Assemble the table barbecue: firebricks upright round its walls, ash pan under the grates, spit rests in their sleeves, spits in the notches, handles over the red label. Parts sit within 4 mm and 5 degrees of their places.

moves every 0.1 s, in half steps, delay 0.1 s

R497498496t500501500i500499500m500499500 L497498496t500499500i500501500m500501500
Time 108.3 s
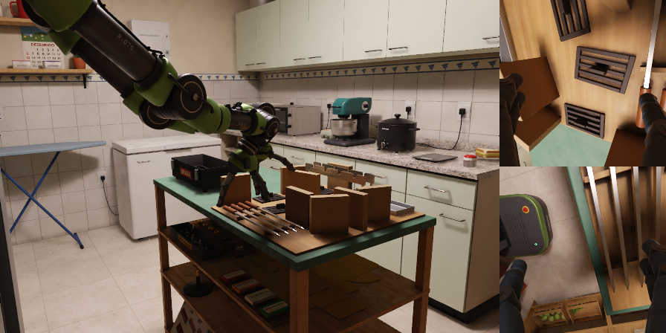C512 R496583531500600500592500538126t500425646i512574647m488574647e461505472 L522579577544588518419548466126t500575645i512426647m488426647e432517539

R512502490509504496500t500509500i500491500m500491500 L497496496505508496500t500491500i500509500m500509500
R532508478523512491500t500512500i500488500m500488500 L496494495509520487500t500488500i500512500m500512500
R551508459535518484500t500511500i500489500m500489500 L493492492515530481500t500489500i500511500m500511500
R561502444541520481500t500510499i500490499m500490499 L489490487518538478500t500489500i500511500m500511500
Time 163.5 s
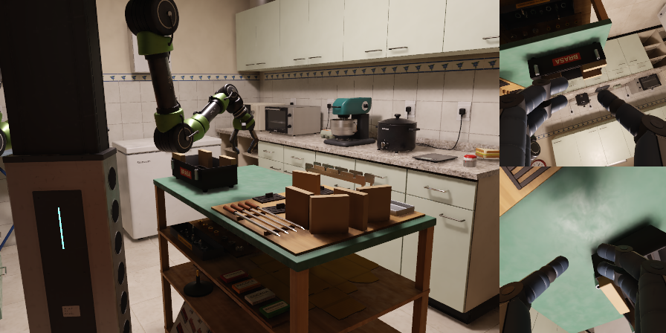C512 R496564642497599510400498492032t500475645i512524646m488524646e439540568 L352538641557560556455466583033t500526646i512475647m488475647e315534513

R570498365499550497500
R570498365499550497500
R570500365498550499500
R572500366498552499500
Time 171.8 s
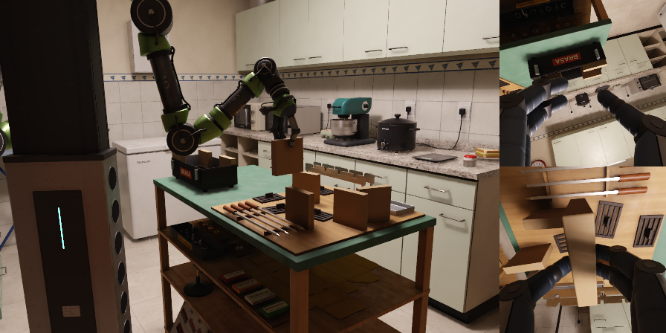C512 R530544560509599506442500581019t500482644i512518647m488518646e446540557 L352538641557560556455466583033t500526646i512475647m488475647e314534513

R400496615502448501500
R400496615502448501500
R400496615504448502500
R400496615504450502500
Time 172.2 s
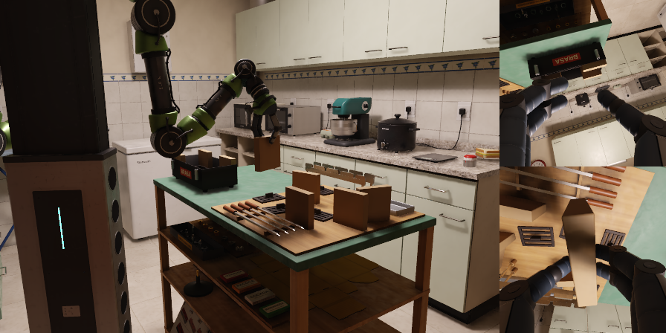C512 R515544578507599508422500562019t500482644i512518647m488518646e435541556 L352538641557560556455466583033t500526646i512475647m488475647e314534513

R400496615503450504500
R400496615501450503500
R400498615501450503500
R400498615502450501500
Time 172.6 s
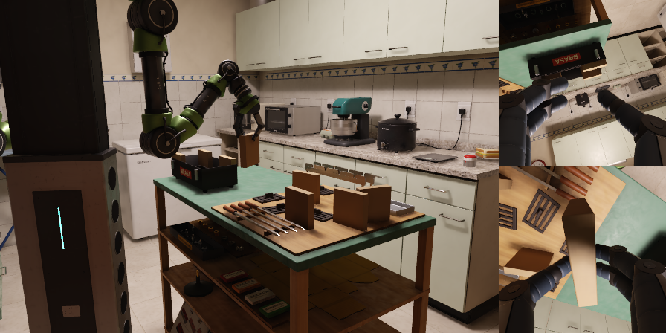C512 R499544597503599510408499539019t500482644i512518647m488518646e430541553 L352538641557560556455466583033t500526646i512475647m488475647e315534513

R400498615504450502500
R400496615504450502500
R400496615501450503500
R401496616501448503500
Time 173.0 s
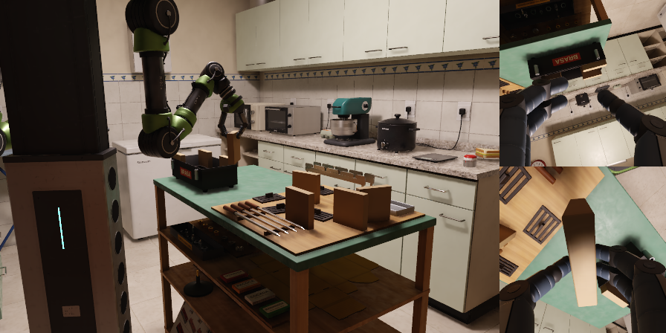C512 R484544615500599511401499513019t500482644i512518647m488518646e430541553 L352538641557560556455466583033t500526646i512475647m488475647e315534513

R401496617501448503500
R401496617501448503500t500521491i500479491m500480492
R399496616501450503500
R399496616502450501500
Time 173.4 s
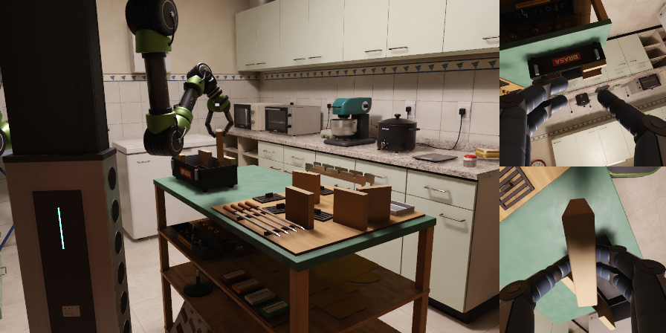C512 R469544633497599510401498485019t500482644i512518647m488518646e433541560 L352538641557560556455466583033t500526646i512475647m488475647e315534513

R399496616504450502500
R399494616504450502500
R404494610501452503500
R429494580501464503500
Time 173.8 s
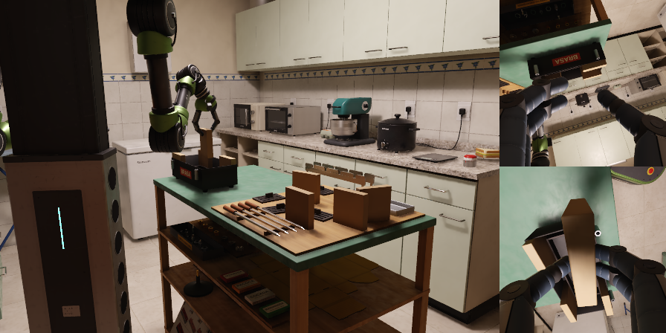C512 R454545651494599508409498460019t500482644i512518646m488518646e433540570 L352538641557560556455466583033t500526646i512475647m488475647e314534513

R458496546
hold
hold
hold
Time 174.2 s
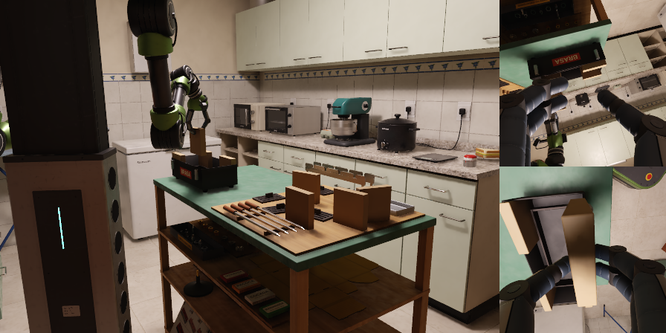C512 R445545662492599507416497446019t500482644i512518646m488518646e432538577 L352538641557560556455466583033t500526646i512475647m488475647e314534513

hold
hold
hold
hold
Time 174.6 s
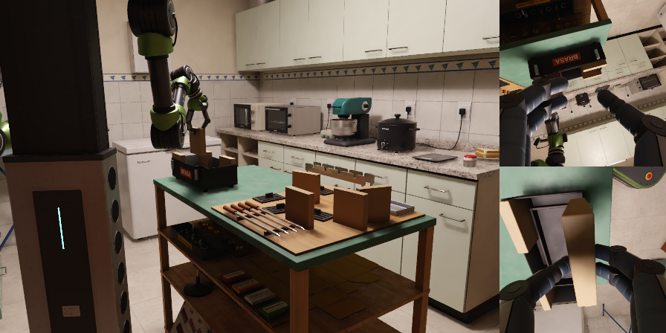C512 R445545662492599508416497446019t500482644i512518646m488518646e432538577 L352538641557560556455466583033t500526646i512475647m488475647e314534513

R501494498
R502494496
hold
hold
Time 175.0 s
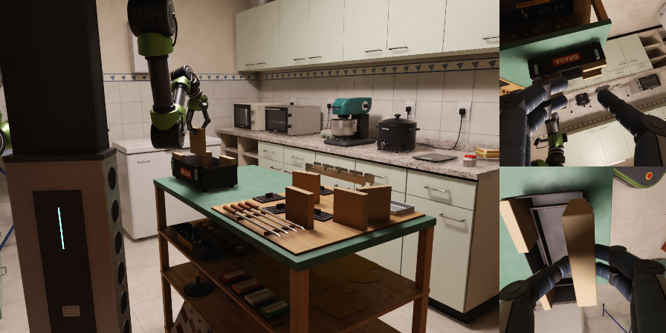C512 R445545662492599508416497446019t500482644i512518646m488518646e432538578 L352538641557560556455466583033t500526646i512475647m488475647e314534513

hold
R502522496
R505550496
R506580497498502504500
R508590497497502505500
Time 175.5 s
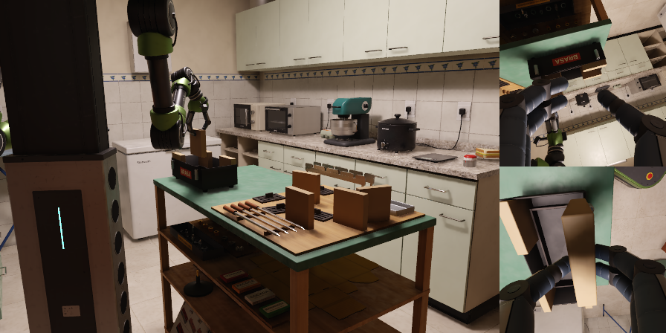C512 R445548662492599507416497446019t500482644i512518646m488518646e432539576 L352538641557560556455466583033t500526646i512475647m488475647e314534513

R505584496496502507500
R501570494496500507500
R499558493
R499552493
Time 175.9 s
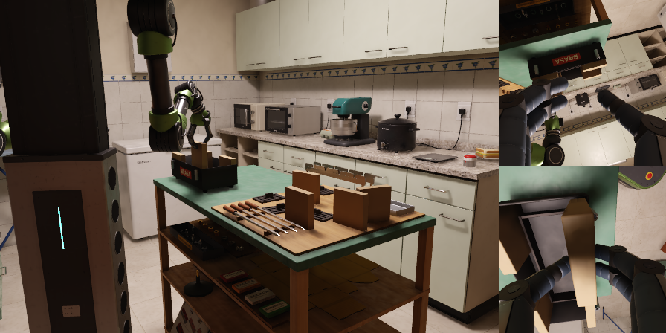C512 R446562662488599505416493447019t500482644i512518646m488518646e432540570 L352538641557560556455466583033t500526646i512475647m488475647e314534513

R499552493
R497552492503500499500t500520492
R497550494504500497500
R495548493505500494500
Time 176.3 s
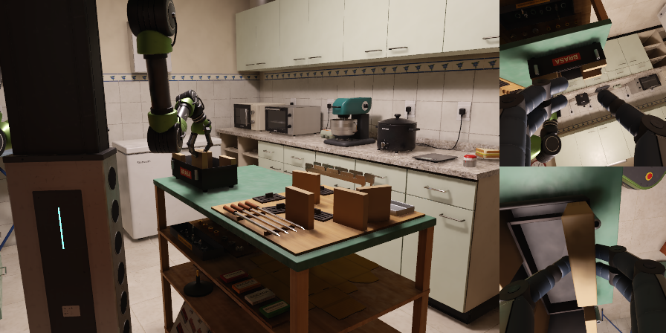C512 R446571661487599505416492446019t500482644i512518646m488518646e432541567 L352538641557560556455466583033t500526646i512475647m488475647e314534513

R494542495504500493500
R494538495504500493500
R496524495
hold
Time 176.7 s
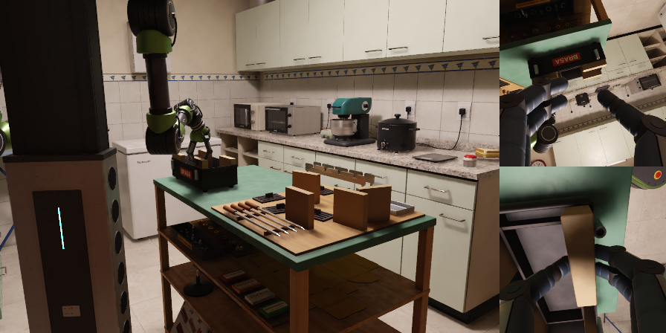C512 R446578661491599507416496446019t500482644i512518646m488518646e431541563 L352538641557560556455466583033t500526646i512475647m488475647e314534513

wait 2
R499502497t500516494i500486494m500486494
Rt500505498i500495498m500495498
Rt500499500i500501500m500501500
Rt500498500i500502500m500502500
Rt500497500i500503500m500503500
